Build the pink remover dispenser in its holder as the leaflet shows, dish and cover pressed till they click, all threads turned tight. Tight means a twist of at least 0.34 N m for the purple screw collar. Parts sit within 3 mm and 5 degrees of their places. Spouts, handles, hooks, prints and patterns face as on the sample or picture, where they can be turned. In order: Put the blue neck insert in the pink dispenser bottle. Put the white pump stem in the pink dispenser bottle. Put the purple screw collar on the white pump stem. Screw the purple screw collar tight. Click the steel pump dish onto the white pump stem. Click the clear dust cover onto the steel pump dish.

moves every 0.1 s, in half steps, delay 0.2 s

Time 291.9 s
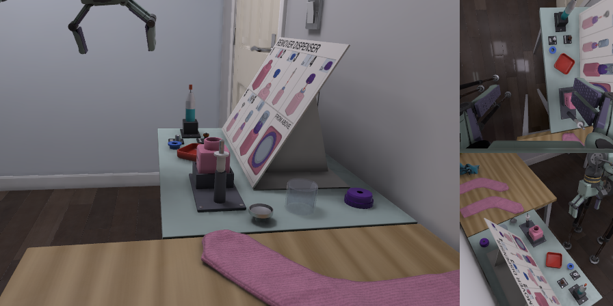C518 R446509443509596527599489509120e370472479

hold
R503506505502504501500
R507514512504508501500
R511522518506514500500
R513524521510520501500
R515526521512524502500
R518530524514528502500
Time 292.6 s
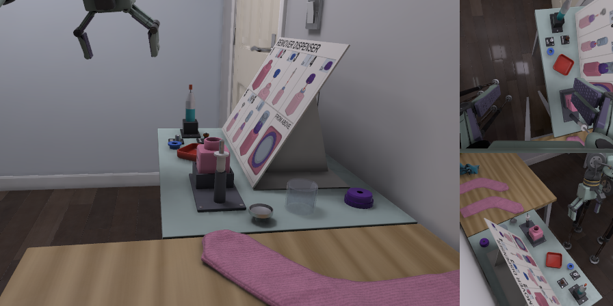C518 R447513446511595530599489499120e371475481

R517532526516530503500
R517532528516530503500
R517532528516530501500
R517532528515530500500
R517530526514530502500
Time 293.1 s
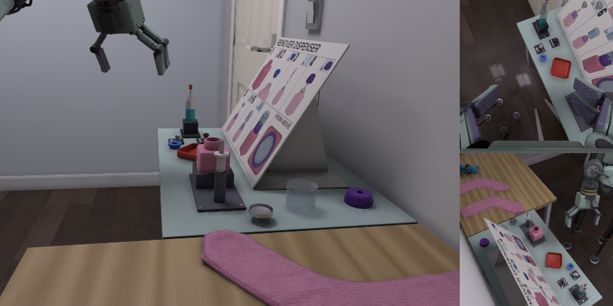C518 R452521452517591538596493474120e371479484

R516528524514526502500
R515524521512522502500e495526511
R513524521508518500500
R509518513504510499500
R503506505502504499500
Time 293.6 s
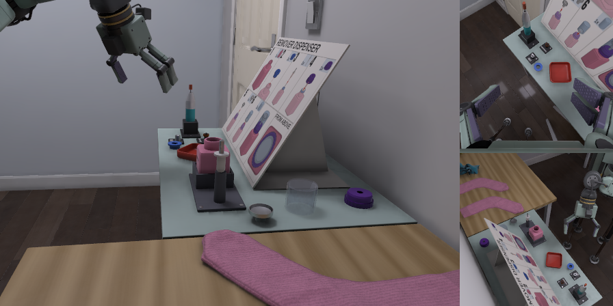C518 R456528459525586544587499451120e370486487

R500500500
hold
R500500500500500500460
R504506507500500500460
R511518518500500500460
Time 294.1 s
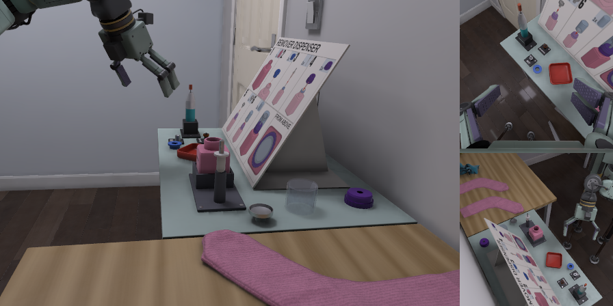C518 R457530460527586544586500448120e369488487

R520532529500500500460
R526540537500500500460
R529550542500500500460
R530560547500500500460
R530564545500500500467
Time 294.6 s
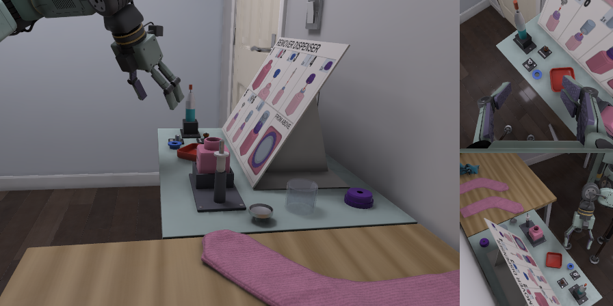C518 R462538468527586544586500448081e370493489

R525560535
R516550524
R509544513
R503528505
R500512500
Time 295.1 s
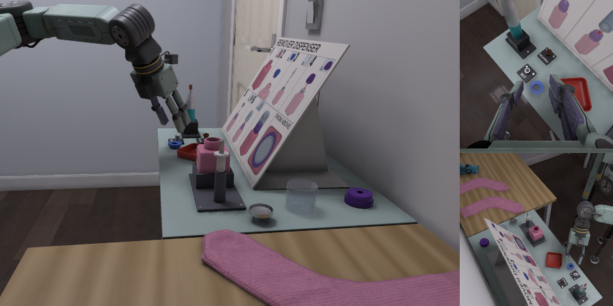C518 R467553476526586544586500448048e371501491

hold
hold
R500502500
R502518501
R502534501
R502538501
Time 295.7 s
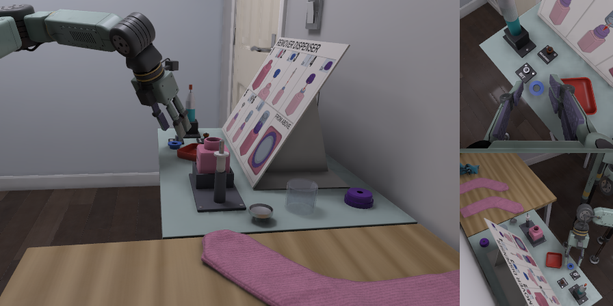C518 R467555476527586544586500448048e371502491

R500534500
R500520500
hold
hold
hold
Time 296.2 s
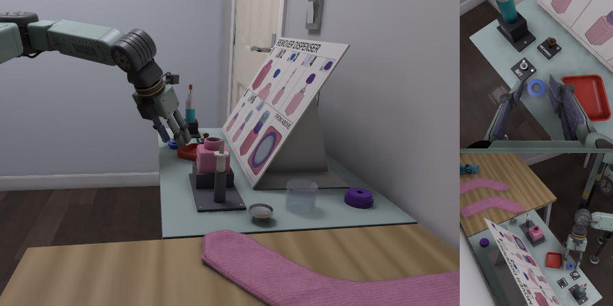C518 R468563476527586544586500448048e372505492

R498500499500500500480
hold
R500500500
hold
hold
hold
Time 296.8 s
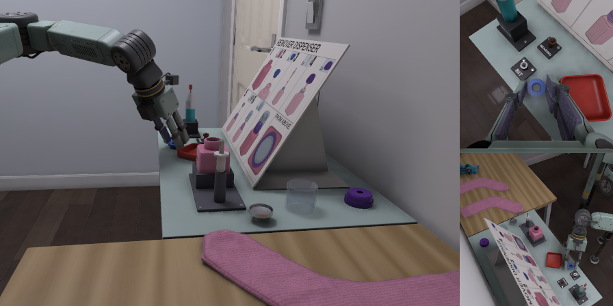C518 R468563476527586544586500448034e372505492

R500494500
R500482500
R502470494500506500500
R505462485500514500500
R512458468500522500500
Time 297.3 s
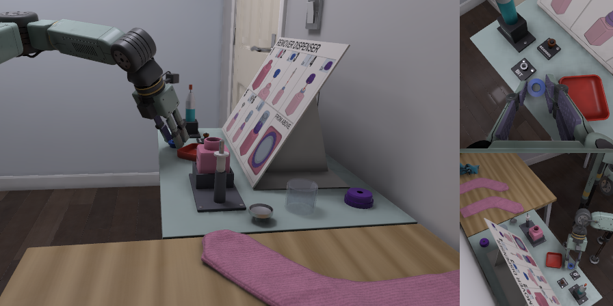C518 R468561476527586544586500448033e372505492

R519458449500528500500
R525458432500530500500
R527460418500530500500
R528464412500526500500
R530466409500524500500
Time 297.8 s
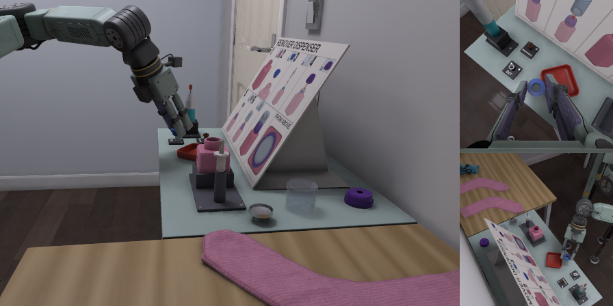C518 R472550464536586537572500430033e376499491

R533468405500524500500
R533468403498522499500
R530472407498522499500
R530472407498526499500
R527480416500526500500
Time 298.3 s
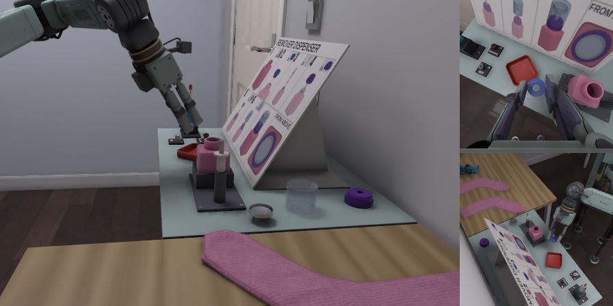C518 R480541439543586529555500417033e394492487

R523486430500524500500
R517494449500522500500
R512504466498516499500
R508508481498510499500
hold
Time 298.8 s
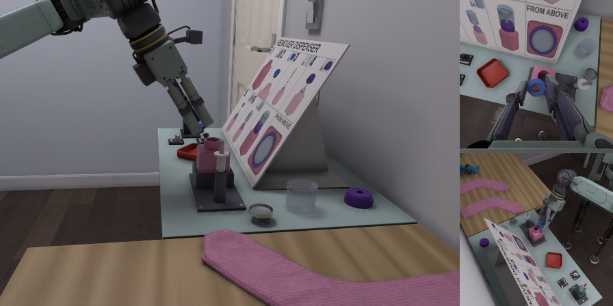C518 R486537422547586520538501407033e405490483

hold
R500500500
hold
R502500501
R505500504
R509500505
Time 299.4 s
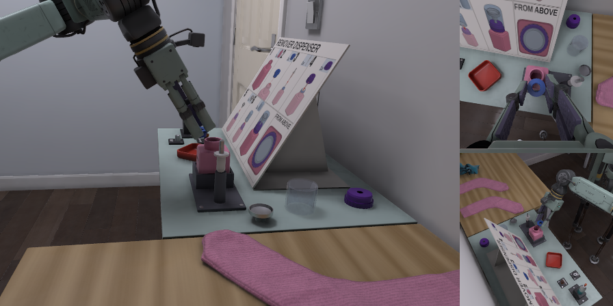C518 R487538419548586517533500406033e406491483

R511502503
R511502503
R511502503
R511500505
R511500503
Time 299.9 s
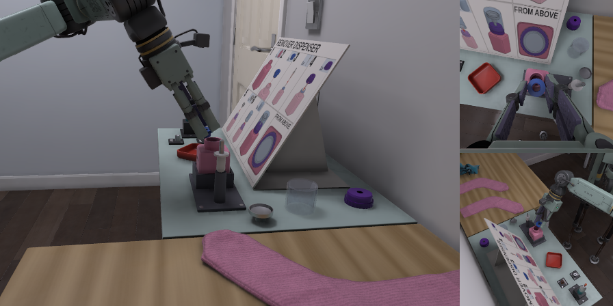C518 R489538420548586517534500406033e407491483

R510500503
R510502503
R510502503
R510506503
R506508502
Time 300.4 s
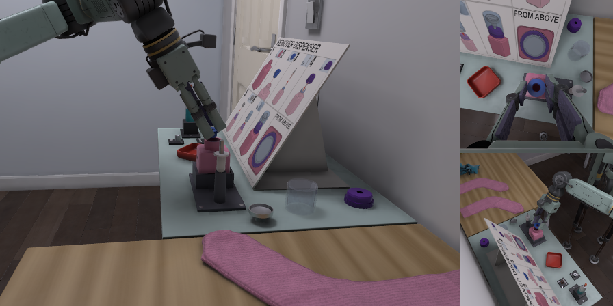C518 R492538421548586517534500406033e408492483

R502510501
R500512500e503512503
R500512500
R500512500
R500500500
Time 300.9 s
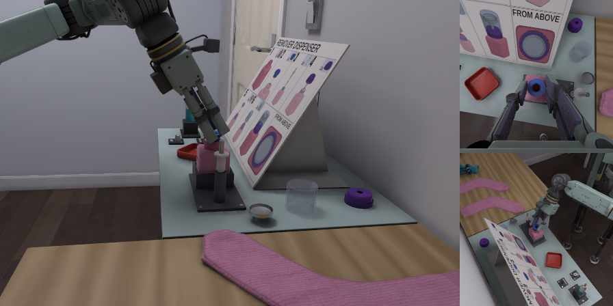C518 R493541421548586517533500406033e409493483

hold
hold
hold
hold
hold
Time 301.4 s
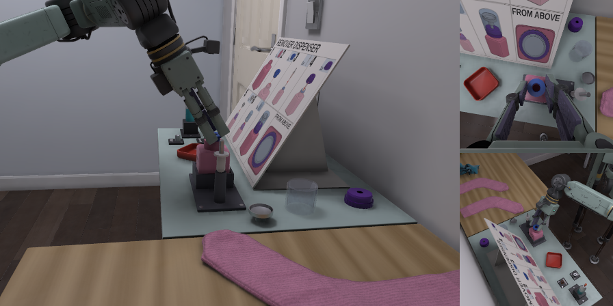C518 R493541421548586517534500406033e409493483

R500500500500500500512
hold
hold
hold
hold
hold
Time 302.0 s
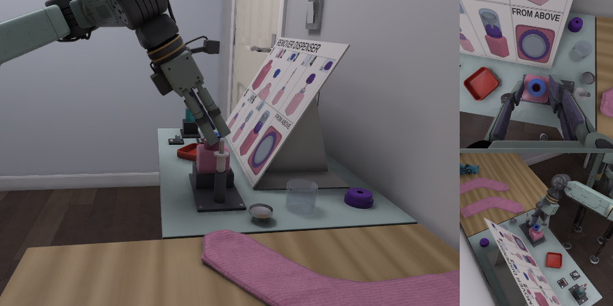C518 R493541421548586517533500406045e409493483

R500498500499500502500
R502496501497500511500
R502494501492500519500
R502494501491500524500
R500494500491500529500
R500492500491502529500
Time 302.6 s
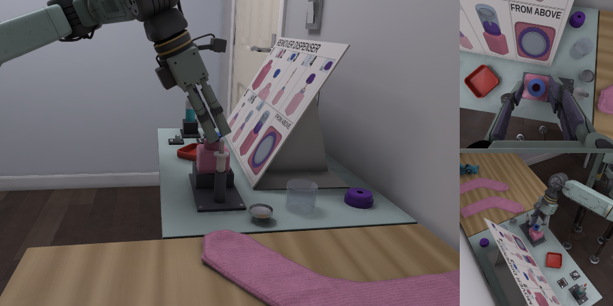C518 R493540421540590514534500406045e410493482

R500492500490502526500
R502492501491500524500
R502496501494500519500
R500498500497500510500
hold
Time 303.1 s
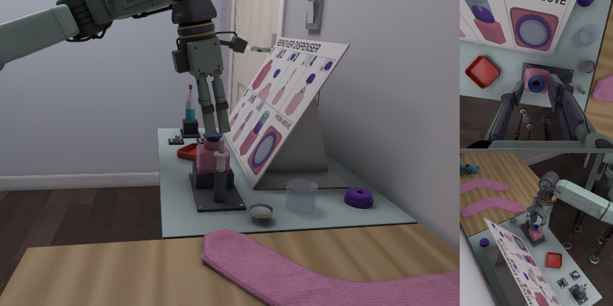C518 R494538421516599506533500406045e418493478

hold
hold
R502500501499500504468
R502502501496500513500
R504502501494500519500
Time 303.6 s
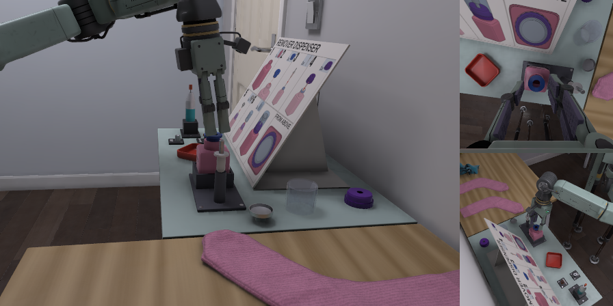C518 R494538422514599505533500406044e419493478

R504502501494500519500
R502502501495500515500
R502506501
R500510500
R500512500500500500500
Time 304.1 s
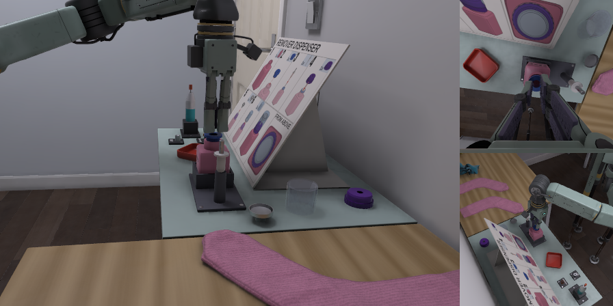C518 R494538422500600500533500406013e423494475

R500512500
R500512500
R500516500
R502520501
R500524500
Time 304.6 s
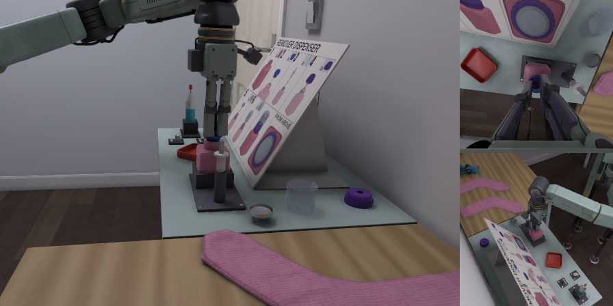C518 R494540422500600500533500406013e423495476

R500528500
R500532500
R500532500
R500532500
R500538500
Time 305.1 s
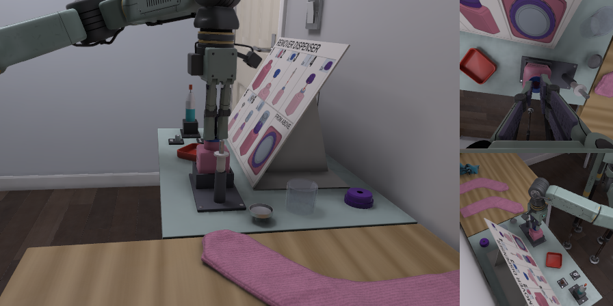C518 R494541422501600501533500406013e423496476

R500542500499500502500
R502504501
hold
hold
hold
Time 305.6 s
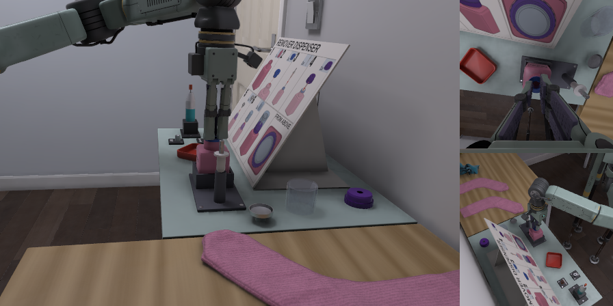C518 R495541422500600500533500406013e424495476

hold
hold
R499492498501502498517
R499480498500506494500
R500474492500512485500
R502476486502516480500
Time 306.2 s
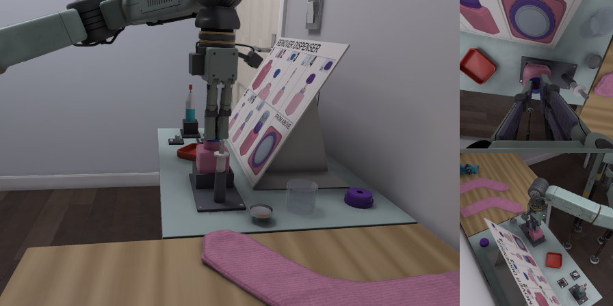C518 R494540421501600500532500405016e423495476

R506480479503520476500
R507480471502522473500
R507480462502522473500
R509480457502522473500
R511482451502522473500
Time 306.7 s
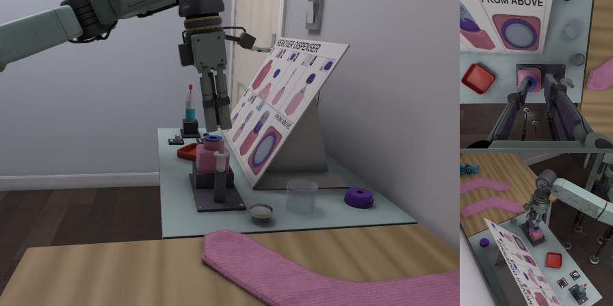C518 R496534416521598500516497401030e419493478

R509482450500522471500
R507488456500522471500
R507494464502524473500
R506500475501522477500
R504504480501518477500
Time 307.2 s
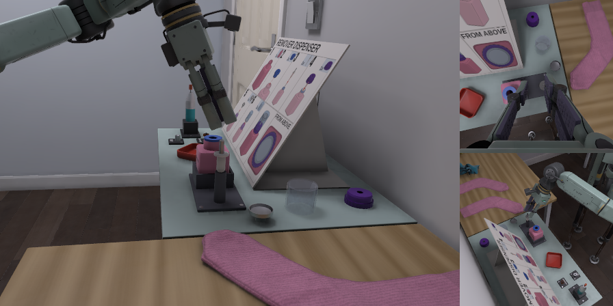C518 R498530404545589495494497400030e418495479

R503510489501512482500
R502516494501510490500
R501512496499506496500
hold
R500500500
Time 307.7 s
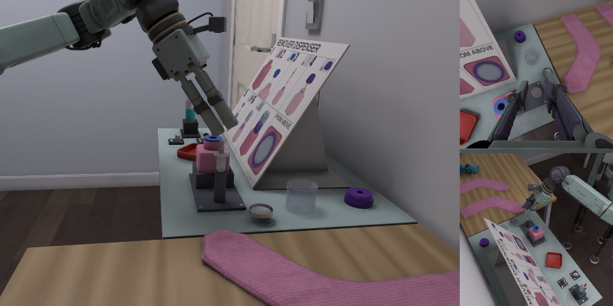C518 R499532400557582490482500402030e416499481

hold
R500504500
R500516500
R498528501
R498532501e500524506
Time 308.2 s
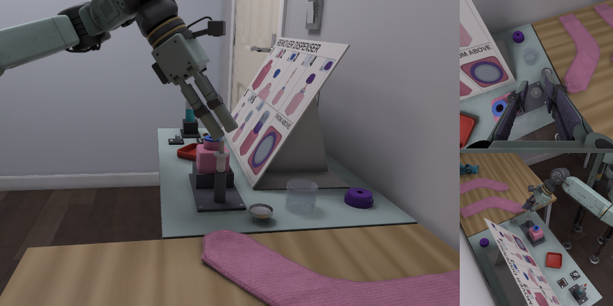C518 R499534400557581489481500402030e415500482

R498528499
R500516500
hold
hold
hold
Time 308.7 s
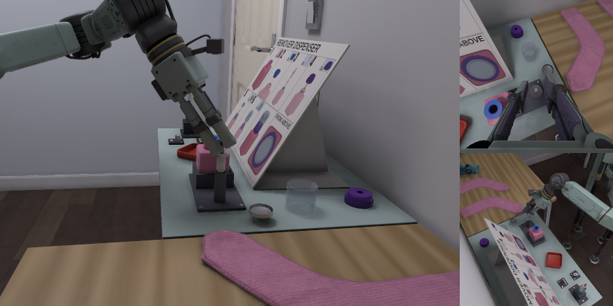C518 R498539400557581489481500402030e416504483

R500500500500500500470
hold
hold
hold
hold
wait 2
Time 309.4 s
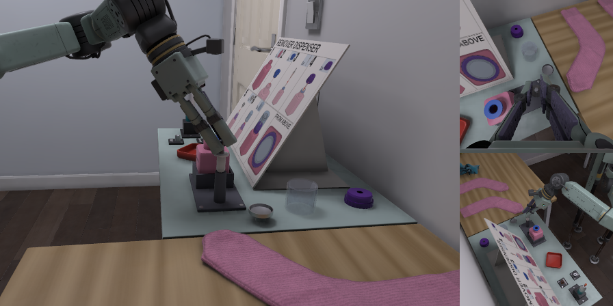C518 R498539400557581489481500402008e415504483

hold
R502494501
R502482501
R500464500
R500446500
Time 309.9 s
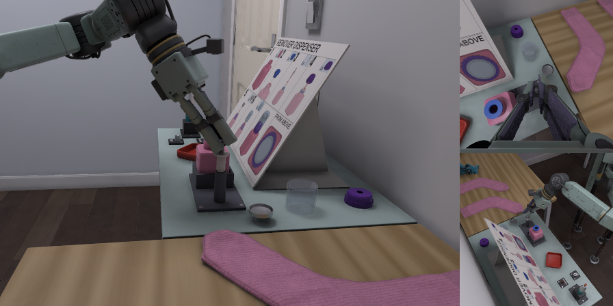C518 R499538400557581489481500402007e416503482

R499428504500496500500
R498414514500492500500
R493418538501486498500
R487434565500484500500
R482454580500484500500
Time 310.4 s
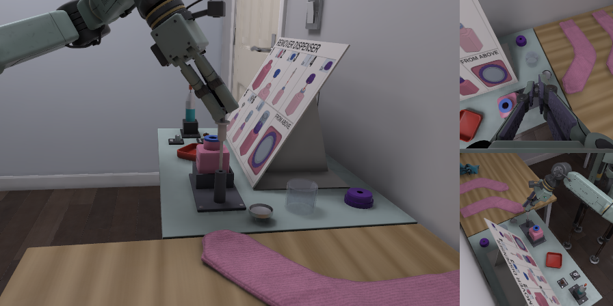C518 R498523402557581490483500401007e415496481

R485474579500486500500
R487494563500488500500
R493512538500492500500
R497516518502494501500
R498510506
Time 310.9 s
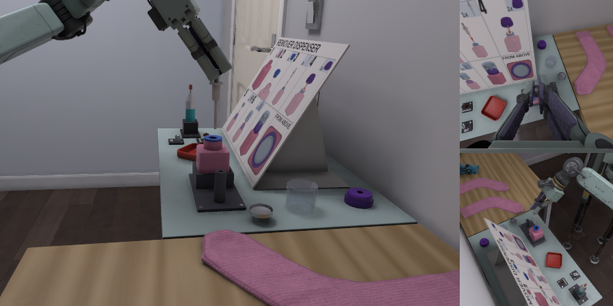C518 R494513420558581498497499400007e402494486

R499502502
hold
hold
R500504500
R500512500
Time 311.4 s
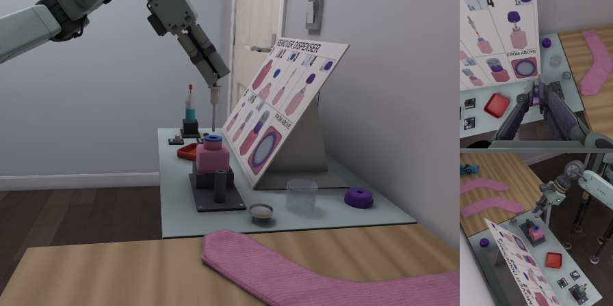C518 R494515422558581499499500400007e401494486

R500520500
R500526500
R500528500
R500532500
R500534500
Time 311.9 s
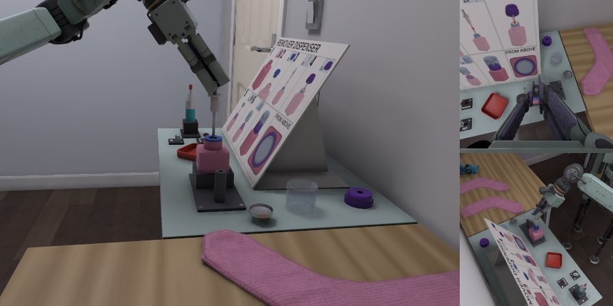C518 R494519422558581499499500400007e401496486

R500534500
R500534500
R500534500
R500534500
R500532500
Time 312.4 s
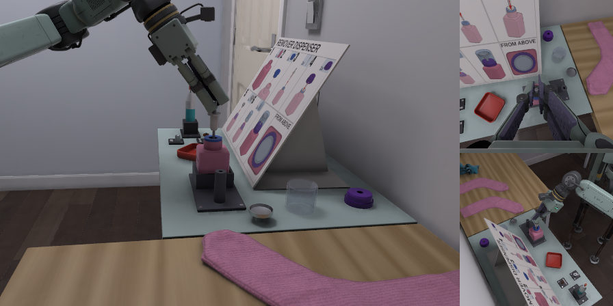C518 R494529422558581499499500400007e400501488

R500530500
R500528500
R498522499
R500518500
R500512500
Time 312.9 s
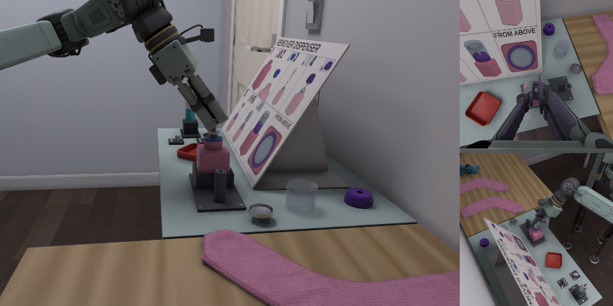C518 R494536422558581499499500400007e400504489

hold
hold
R500500500500500500540
R500500500500500500540
R500498500500500500540
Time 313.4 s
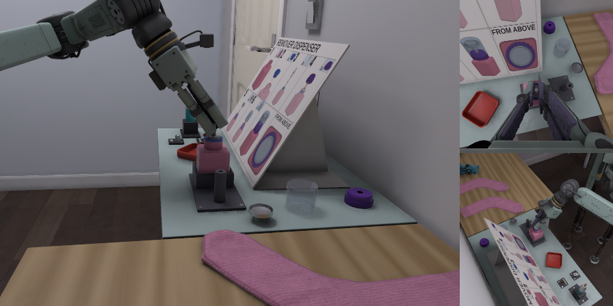C518 R494538422558581499499500400007e400505489

R500492500500500500540
R500476500500500500539
R503458497
R524454482499498504500
R548464466500494508500
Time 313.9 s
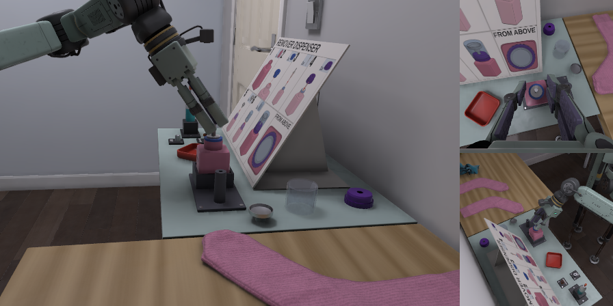C518 R494533422558581499499500400047e400502488

R572486449499492510500
R582510441500492508500
R588526443500492508500
R591530448500492508500
R596532460500492508500
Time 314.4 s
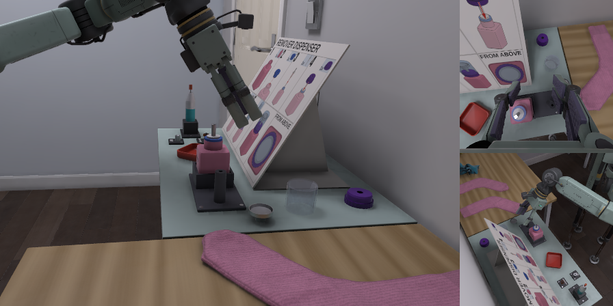C518 R510530411552585502504500400060e418495479

R600532474500490508500
R603534489497490510500
R606534501497492510500
R605534513500492508500
R603538519500492506500
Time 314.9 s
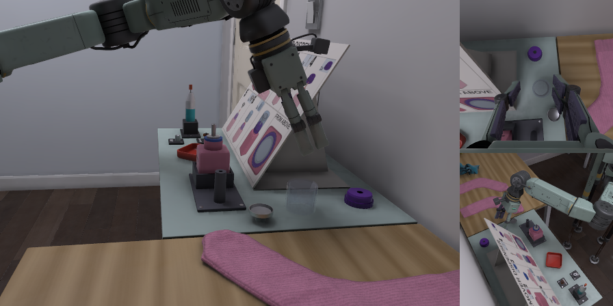C518 R536539403543590505513499401060e441496461

R590544519501494504500
R574550518501494504500
R548550513499494504500
R525546507499496502500
R509530505
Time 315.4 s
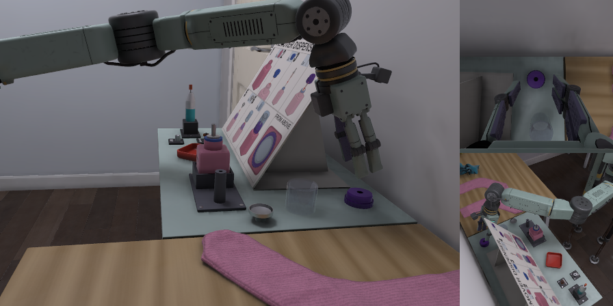C518 R559549407536593507519500402060e455503443

hold
hold
hold
R500518500
R500532500
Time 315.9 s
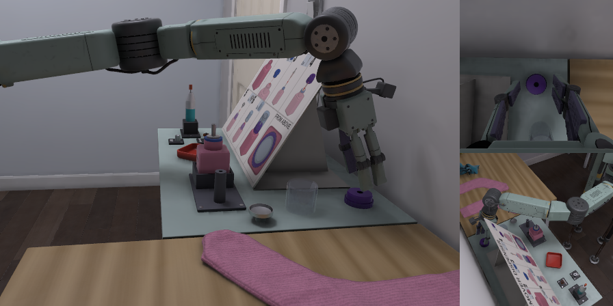C518 R560554407535593507520500402060e457506440

R499540502
R499532502
R500520500
hold
hold
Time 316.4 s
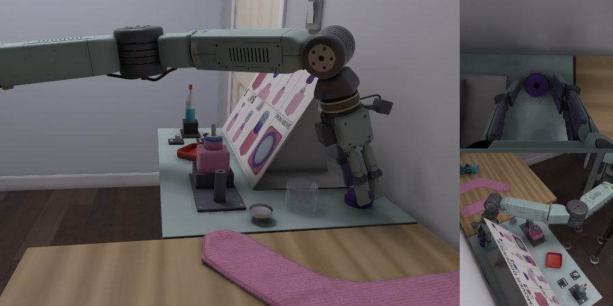C518 R560562407535593507520500402060e457509441

hold
R500500500500500500460
R500500500500500500460
R500500500500500500460
R500500500500500500460
R500500500500500500460
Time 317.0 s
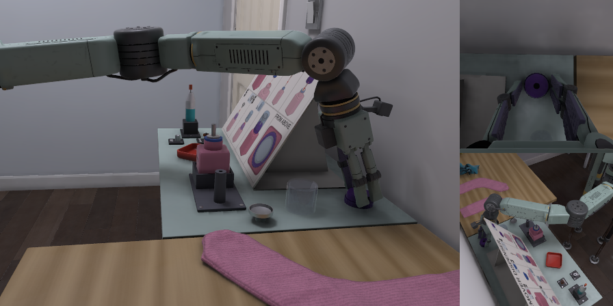C518 R561562407536593507520500402050e457510441

R500500500500500500490
R498500499500500500490
R498500499500500500490
R500492500
R502480501
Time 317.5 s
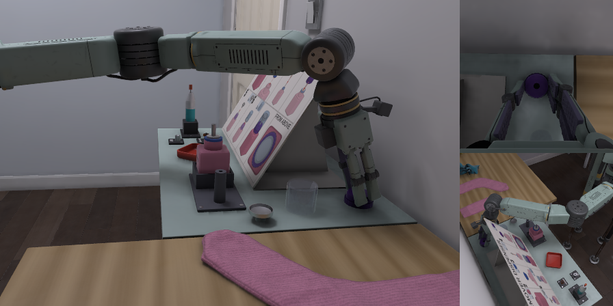C518 R560562407536593507520500402043e457510442

R496462499500498500500
R488446498500496500500
R470434497500492500500
R445428494500488500500
R424436490499488502500e469464541
